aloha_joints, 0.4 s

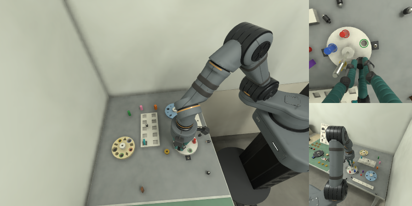R joints 35 -56 31 114 -14 39 -20, 520 30 41, 5 -2 -100, -57 82 -4, 17. Torso joints 747. Base. Camera 597 338 711, 3 -67 -74, -100 5 -9
[0.605, -0.981, 0.534, 1.983, -0.240, 0.685, -0.351, 0.13, 0.747, 0.000, 0.000, 0.000]

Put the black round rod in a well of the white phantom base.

[0.602, -0.981, 0.537, 1.984, -0.248, 0.685, -0.341, 0.25, 0.747, 0.000, 0.000, 0.000]
